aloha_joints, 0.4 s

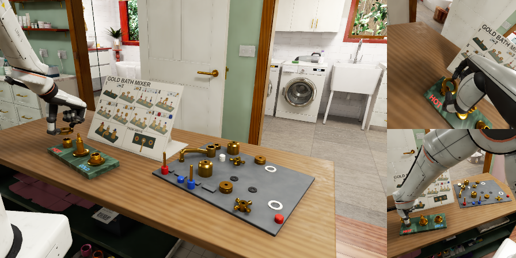R joints -20 26 110 -70 20 91, 681 187 91, 5 12 -99, 96 -26 2, 29, tips 24 32 156, 24 101 157, 9 64 90, -14 61 80, -31 60 73. Torso joints 547. Base. Camera -191 -369 464, 93 6 -36, 8 -100 2
[-0.346, 0.459, 1.925, -1.222, 0.354, 1.590, 0.21, 0.024, 0.032, 0.156, 0.024, 0.101, 0.157, 0.009, 0.064, 0.090, -0.014, 0.061, 0.080, -0.031, 0.060, 0.073, 0.547, 0.000, 0.000, 0.000]

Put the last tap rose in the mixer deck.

[-0.347, 0.491, 1.929, -1.342, 0.331, 1.733, 0.10, 0.025, 0.055, 0.147, 0.027, 0.079, 0.147, 0.009, 0.064, 0.090, -0.015, 0.061, 0.080, -0.031, 0.060, 0.073, 0.547, 0.000, 0.000, 0.000]
